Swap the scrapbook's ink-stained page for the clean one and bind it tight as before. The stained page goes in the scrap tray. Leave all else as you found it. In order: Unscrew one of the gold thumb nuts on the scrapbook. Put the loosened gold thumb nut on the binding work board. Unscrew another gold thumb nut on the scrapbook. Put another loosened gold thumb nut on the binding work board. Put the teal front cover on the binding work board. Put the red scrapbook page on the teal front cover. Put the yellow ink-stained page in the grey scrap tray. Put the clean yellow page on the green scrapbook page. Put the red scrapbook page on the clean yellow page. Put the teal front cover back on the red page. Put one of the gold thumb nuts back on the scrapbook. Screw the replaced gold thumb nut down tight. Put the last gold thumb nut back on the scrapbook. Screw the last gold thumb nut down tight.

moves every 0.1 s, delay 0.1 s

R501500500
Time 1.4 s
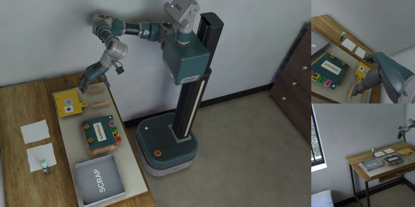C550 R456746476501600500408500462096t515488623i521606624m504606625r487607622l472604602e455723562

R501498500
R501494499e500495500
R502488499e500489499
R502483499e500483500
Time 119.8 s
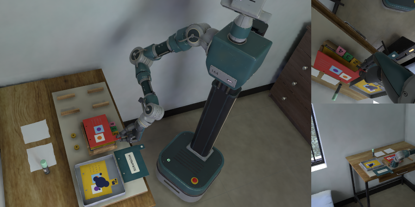C550 R484795443410525463524597509000t515541623i524552625m506553625r490543556l478542551e507748533

R501505500501500498500
R501505500502500496500
R501505500503500492500
R501504500504500489500
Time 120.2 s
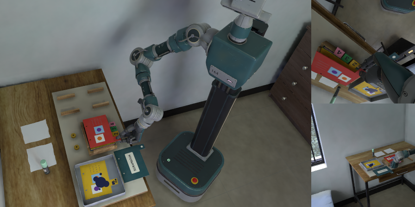C550 R484798442412532464530595511000t515541623i524552625m506553625r490543556l478542551e507748532

R501503500504500491500
hold
R501500500501500498500
R501500500501500498500
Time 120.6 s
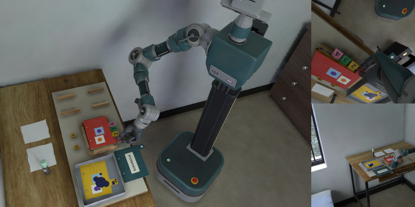C550 R484799442415540465538592514000t515541623i524552625m506553625r490543556l478542551e506747531

hold
hold
Rt504527487i496484493m499486492
Rt501510497i499495498m500495498
Rt500499500i501500500m499500500
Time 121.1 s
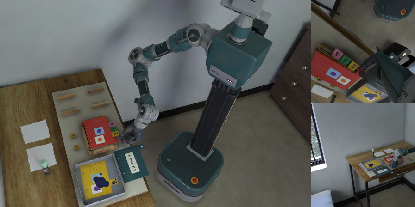C550 R484799442416541465539591515000t515541623i522553626m508553625r490543556l478542551e505747531

Rt500499500i501501500m498501500
Rt500498499i500501499m499502499
Ri500501499m499502499
Rt500494500i500507499m499505499r500499501l500499501
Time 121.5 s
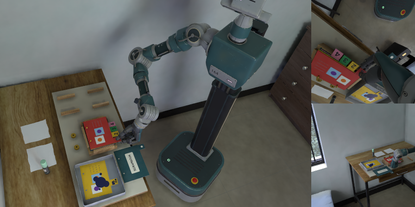C550 R484799442416541465539591515002t515539623i524555626m506556625r490543556l478542551e505747531

Rt500491501i500510499m500507500r500499502l500500503
Rt500493501i500507500r500498506l501498505
Rt500497501r500499504l500499503
Rr500497504l501498505
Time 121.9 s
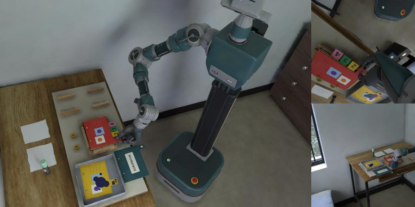C550 R484799442416542465539591515017t515531624i524564625m506562625r490541560l478540555e505747531

Ri500499500r500498503
Rr500499503l501499503
R502500501l500500502
R503500501r500500502
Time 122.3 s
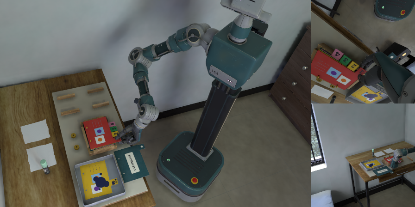C550 R484799442416542465539591515017t515531625i524563625m506563625r490539564l479539559e505747531

R508500503r500501502
R514499505
R521497506500500501500
R527495504500501502500
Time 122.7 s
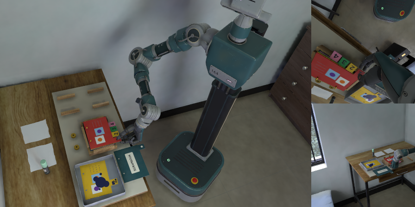C550 R488799444416541465539591515017t515531625i524563625m506563625r490540566l478539560e506747532

R538493501499501502500
R547492499499501502500
R556495501
R560501503
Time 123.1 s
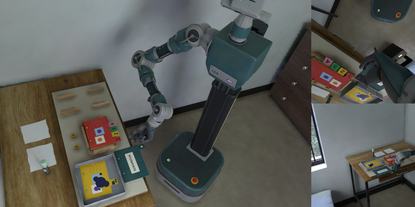C550 R505796444414539466536592514017t515531625i524563625m506563625r490540566l478539560e512754529

R552511502
R538519499
R521523497
R509521496
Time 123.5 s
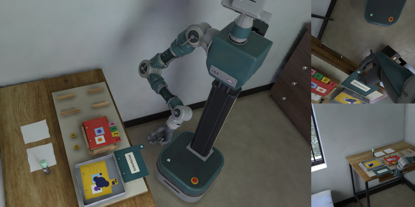C550 R524802444414539466536592514017t515531625i524563625m506563625r490540566l478539560e521761525

R503514497
R501506499
R501502500
hold
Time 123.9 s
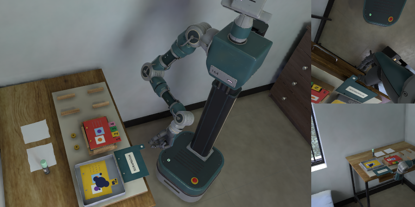C550 R525807444414539466536592514017t515531625i524563625m506563625r490540566l478539560e522762524

hold
hold
R494500498
R487501495500500501500
